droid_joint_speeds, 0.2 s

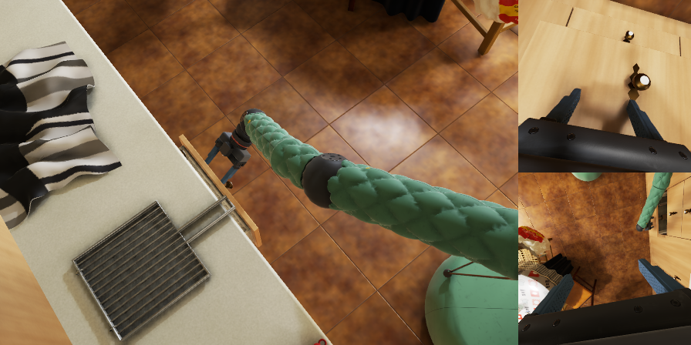R joints 134 4 -124 50 141 -99 37, 894 27 1023, 0 0 -100, 0 100 0, 110. L joints 68 23 -124 38 58 -75 132, 926 537 104, 0 81 -59, -100 0 0, 78. Torso joints 592. Camera 295 730 1485, 36 -20 -91, -61 -79 -6

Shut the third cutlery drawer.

[0.00, 0.00, 0.00, -0.01, 0.00, 0.00, 0.00, 0.00, -0.05, 0.10, 0.00, -0.20, 0.01, 0.21, -0.18, 0.29, -0.003]
